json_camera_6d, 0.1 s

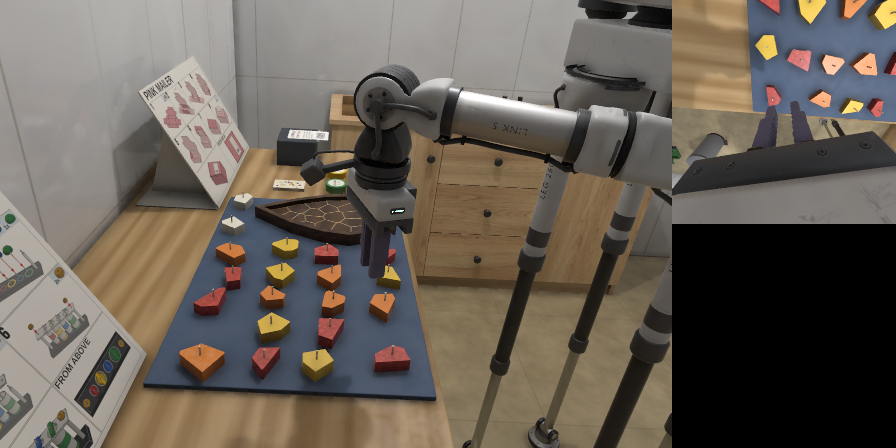R 50 52 677, -4 88 48, -30 -47 83, 20. Base. Camera 531, 5 -88 -47
{"arm": {"position": [0.050, 0.052, 0.677], "rotation": [-0.952, 0.108, -0.287, -0.304, -0.466, 0.831], "gripper": 0.020}, "base": [0.000, 0.000, 0.000]}

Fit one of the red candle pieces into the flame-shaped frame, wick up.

{"arm": {"position": [0.014, 0.073, 0.714], "rotation": [-0.958, 0.090, -0.273, -0.283, -0.472, 0.835], "gripper": 0.020}, "base": [0.000, 0.000, 0.000]}
